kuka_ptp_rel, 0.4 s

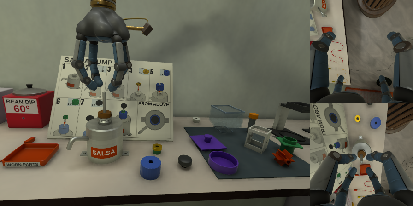R joints 11 90 -103 104 87 -77 -14, 547 123 986, 0 0 -100, -30 95 0, 48, tips 0 -34 179, 34 0 178, 0 34 179, -34 0 179. L joints -69 -64 102 145 83 -113 53, 338 481 1086, 8 -3 -100, -91 -40 -6, 195, tips 0 110 179, 110 0 179, 0 -110 179, -110 0 179. Torso joints 393. Base. Camera 103 217 1062, 83 -48 -28, -48 -87 7

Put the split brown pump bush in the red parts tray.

R: PTP_REL {A1 -1.17, A2 -3.54, A3 -3.80, A4 -2.59, A5 -3.81, A6 3.10, A7 -0.25}
R: GRIP(47.5)
L: PTP_REL {A1 0.15, A2 0.10, A3 -0.20, A4 -0.01, A5 -0.21, A6 0.05, A7 -0.17}
SET_torso({t1 1.2})
